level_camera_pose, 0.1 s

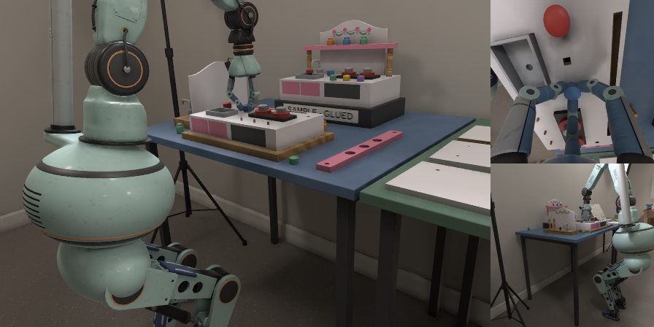R -8 206 1132, 0 100 0, 100 0 7, 19, tips 0 -17 146, 16 8 146, -15 10 145. Base. Camera 1060, -2 32 95, 100 7 0
R498551533500600500600500507019t500500500i500500500m500500500 B500500500

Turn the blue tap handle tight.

R498551533500600501599500483016t500528483i467482474m530480476
